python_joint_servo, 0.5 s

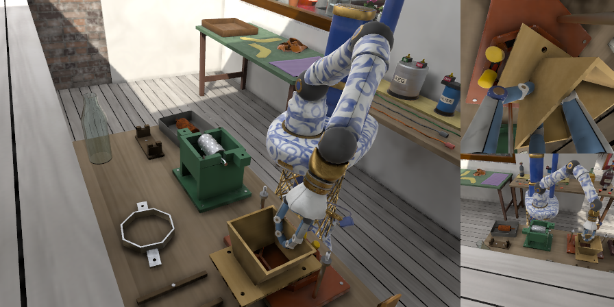R joints -56 45 -38 86 16 43 41, 583 251 82, 31 -11 -94, 89 -33 33, 1, tips 0 -13 145, 5 3 145, -5 3 145. Torso joints 443. Camera 1100 464 663, -66 -51 -55, -64 77 6
arm.servo_j([-0.984, 0.790, -0.655, 1.506, 0.280, 0.756, 0.711])
arm.gripper.move(0.001)
arm.move_thumb(0.000, -0.013, 0.145)
arm.move_index(0.005, 0.003, 0.145)
arm.move_middle(-0.005, 0.003, 0.145)
torso.move(0.443)

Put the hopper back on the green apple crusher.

arm.servo_j([-1.006, 0.687, -0.700, 1.434, 0.220, 0.918, 0.723])
arm.gripper.move(0.029)
arm.move_thumb(0.000, 0.011, 0.130)
arm.move_index(-0.025, -0.014, 0.117)
arm.move_middle(0.025, -0.014, 0.117)
